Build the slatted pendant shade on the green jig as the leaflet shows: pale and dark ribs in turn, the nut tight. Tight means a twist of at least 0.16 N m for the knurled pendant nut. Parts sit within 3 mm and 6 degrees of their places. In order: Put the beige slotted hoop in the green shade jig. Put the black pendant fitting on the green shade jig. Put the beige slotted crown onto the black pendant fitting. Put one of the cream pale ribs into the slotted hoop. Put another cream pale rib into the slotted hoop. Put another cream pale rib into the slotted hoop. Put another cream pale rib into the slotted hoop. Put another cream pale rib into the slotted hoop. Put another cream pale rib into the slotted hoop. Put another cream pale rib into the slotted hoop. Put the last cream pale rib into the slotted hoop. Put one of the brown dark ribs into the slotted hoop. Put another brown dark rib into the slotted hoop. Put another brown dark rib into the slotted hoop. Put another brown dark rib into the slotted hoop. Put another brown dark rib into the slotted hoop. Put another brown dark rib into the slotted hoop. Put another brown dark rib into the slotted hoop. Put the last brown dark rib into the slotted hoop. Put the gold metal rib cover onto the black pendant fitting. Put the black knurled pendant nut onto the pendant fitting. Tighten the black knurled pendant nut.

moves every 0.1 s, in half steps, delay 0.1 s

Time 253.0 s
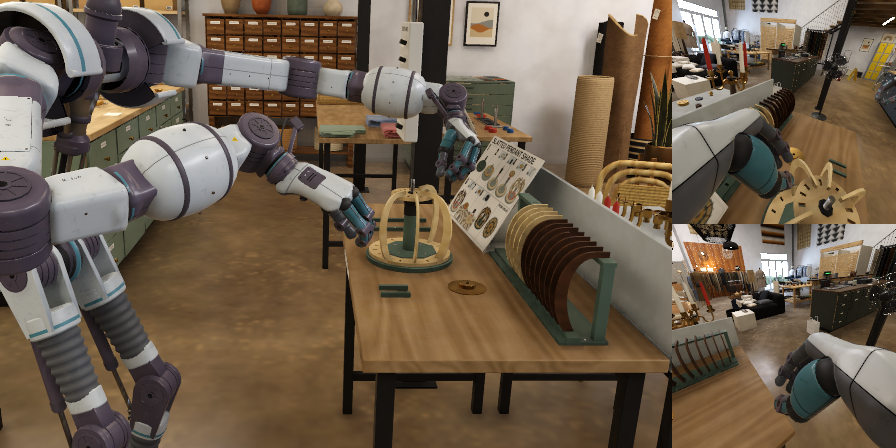C517 R508599544546582533566494425014t521541653i534575655m509575655e386571462 L576599681455580459434500575014t521460654i534425655m509425655e476545743

B507466480
B507464478
B507462477
B508461477
B508461477
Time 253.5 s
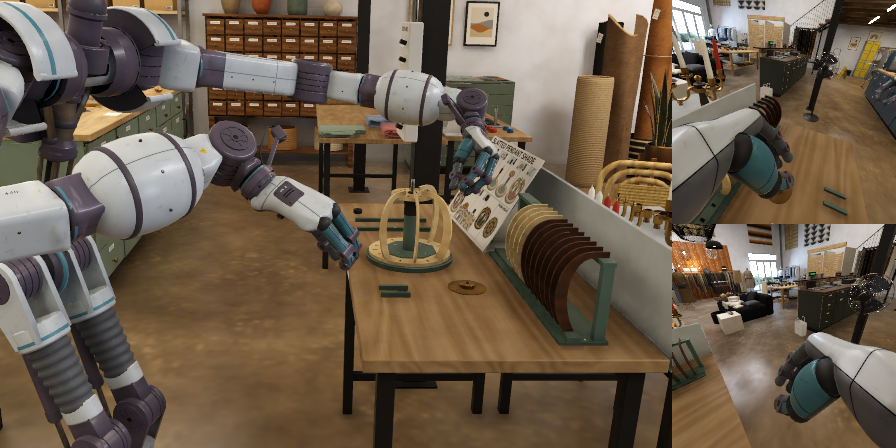C517 R500599516548582530560494420014t521541653i534575655m509575655e375571446 L578599648452579463439500579014t521460654i534425655m509425655e482545720

B507462477
B507463477
B507465478
B507467480
B506469482
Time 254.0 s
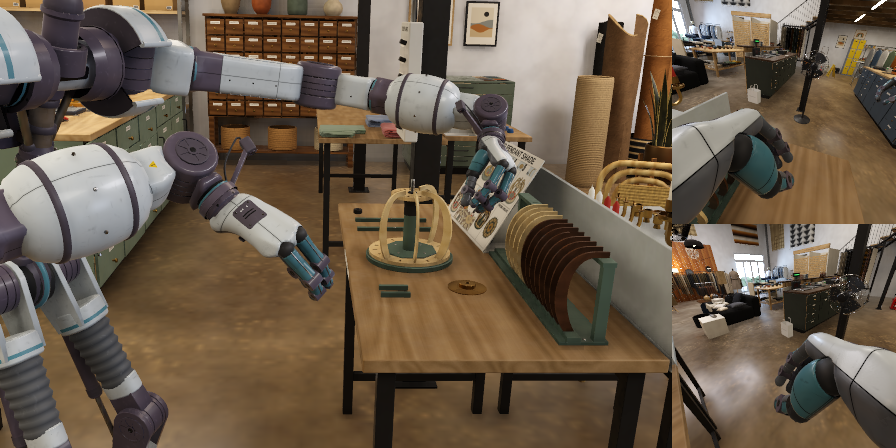C517 R489599484551582526553494416014t521541653i534575655m509575655e358571425 L577599609449580467446500584014t521460654i534425655m509425655e488545689

B505472484
B505476485
B504481488
B503485491
B502489494
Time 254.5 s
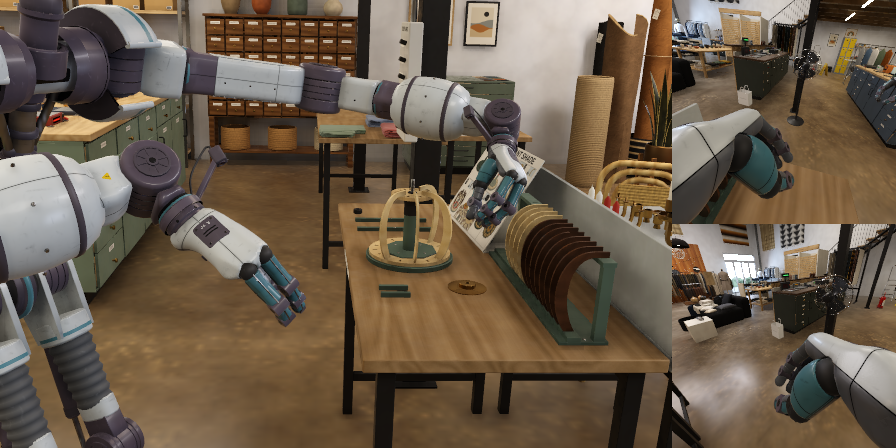C517 R480599463552582523548494413014t521541653i534575655m509575655e344571409 L575599583447580470451500587014t521460654i534425655m509425655e491545665

B502494496
hold
hold
hold
hold
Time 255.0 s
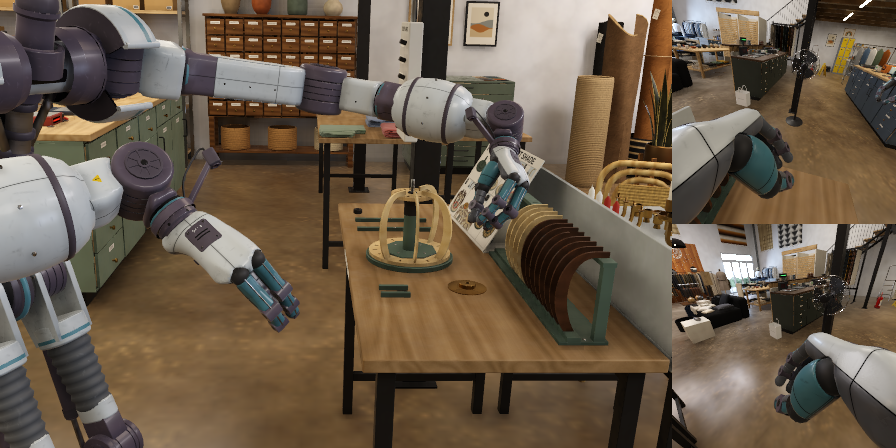C517 R479599461552582523548494412014t521541653i534575655m509575655e342571408 L575599580447580470451500587014t521460654i534425655m509425655e491545663

hold
hold
hold
hold
hold
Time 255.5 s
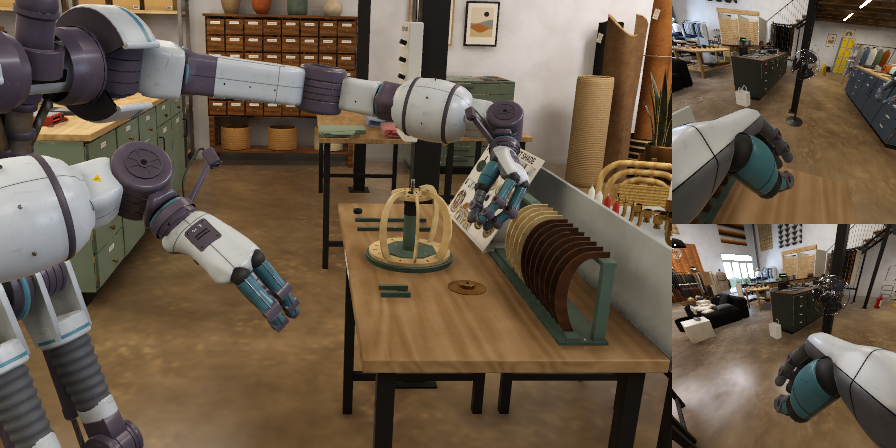C517 R479599461552582523548494412014t521541653i534575655m509575655e342571408 L575599580447580470451500587014t521460654i534425655m509425655e491545663

L499482501500490500500
L497460503500478500500
L498430510499462499500
L499416517499448499500
L504416529499442496500e441452599
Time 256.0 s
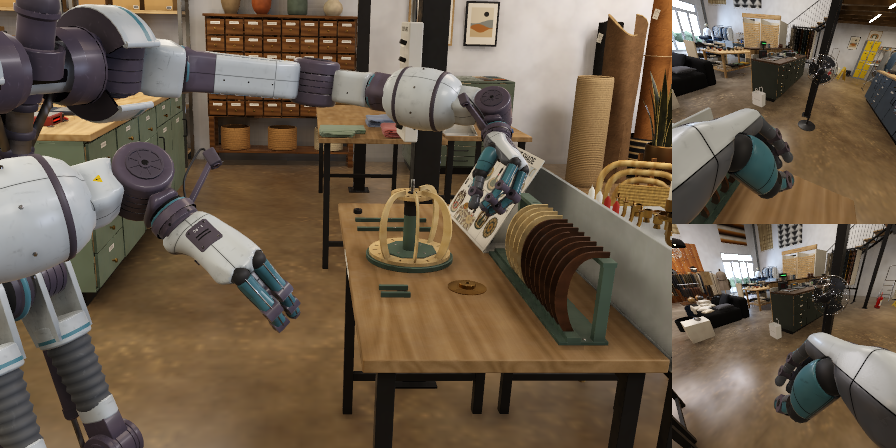C517 R479599461552582523548494412014t521541653i534575655m509575655e342571408 L576587581456580458431500572014t521460654i534425655m509425655e484539678

L511432539499440496500e440456589
L520450555497440497500e440466579
L528464566499440499500
L536480581500440497500
L539494591500440497500
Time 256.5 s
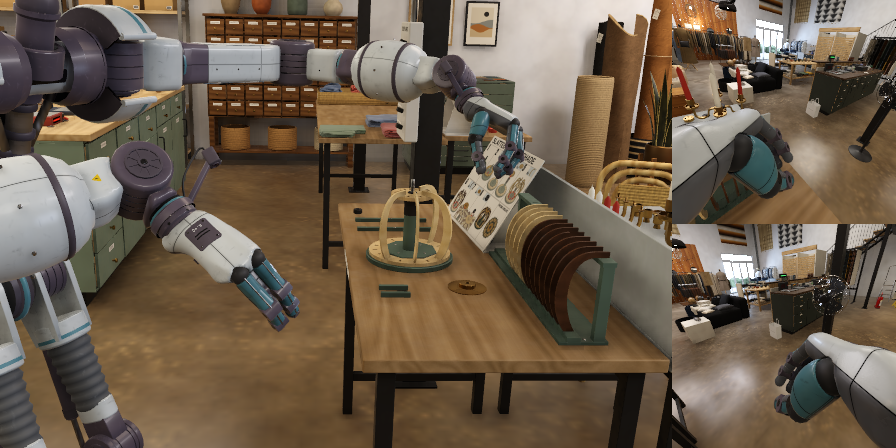C517 R479599461552582523548494412014t521541653i534575655m509575655e342571408 L583574595486580442404502527014t521460654i534425655m509425655e469530697

L542500597500440497500
L544500596500440497500
L544500593503440497500
L544502593503440497500
L545502591503440497500
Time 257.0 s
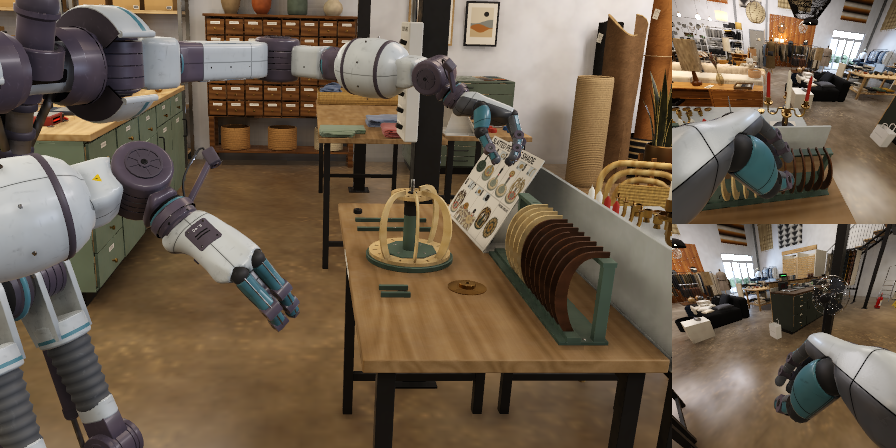C517 R479599461552582523548494412014t521541653i534575655m509575655e342571408 L594574618516580442402504479014t521460654i534425655m509425655e462530704

L546502593503440497500e501494499
L547504590504440499500
L544508584504440499500
L539524573504440499500
L535532563504438499500
